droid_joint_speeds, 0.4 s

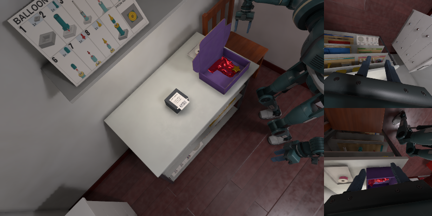R joints -29 53 43 111 87 -98 123, 300 -448 130, 19 40 -90, -84 53 6, 71. L joints -35 55 34 128 58 -68 -34, 376 417 136, 57 -6 -82, 64 65 40, 40. Torso joints 382. Base. Camera 757 596 1247, 13 -45 -88, -97 11 -20

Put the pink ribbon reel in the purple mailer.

[0.54, 0.18, -0.51, -0.75, -0.03, 0.40, -0.02, 0.34, 0.00, 0.00, 0.00, 0.00, 0.00, 0.00, 0.00, 0.64, 0.000, 0.000, 0.000, 0.000]
